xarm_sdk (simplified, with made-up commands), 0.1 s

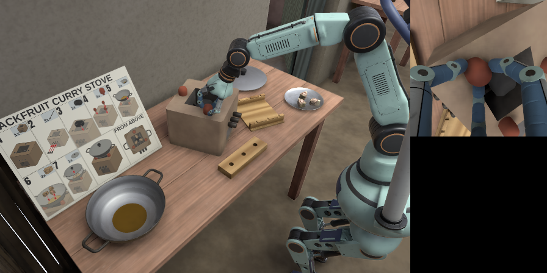R 560 163 203, 37 11 -92, 67 -71 19, 32, tips 0 -25 146, 21 11 146, -20 11 146. Base. Camera 117 963 899, 37 -64 -68, -87 -50 0
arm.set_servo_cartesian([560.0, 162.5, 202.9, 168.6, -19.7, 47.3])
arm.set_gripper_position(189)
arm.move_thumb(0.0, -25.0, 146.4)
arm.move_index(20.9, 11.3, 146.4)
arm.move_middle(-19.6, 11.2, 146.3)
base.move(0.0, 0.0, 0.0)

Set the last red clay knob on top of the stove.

arm.set_servo_cartesian([560.0, 162.5, 202.8, 168.5, -19.7, 47.3])
arm.set_gripper_position(100)
arm.move_thumb(0.0, -20.5, 144.4)
arm.move_index(15.9, 8.8, 144.4)
arm.move_middle(-15.1, 8.2, 144.3)
base.move(0.2, -0.1, 0.0)
